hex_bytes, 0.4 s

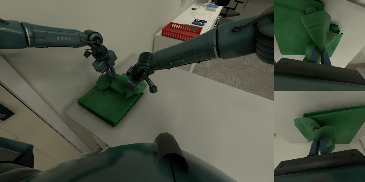R -27 418 422, -28 86 42, -54 21 -81, 8. L -127 418 488, 23 97 9, 54 -21 81, 12. Base. Head 12 48. Camera 1354, 0 74 67, 100 0 0

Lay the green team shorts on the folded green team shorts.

81383382B77679785FF677FE7D67FB89085B7FCEF2800800800800800
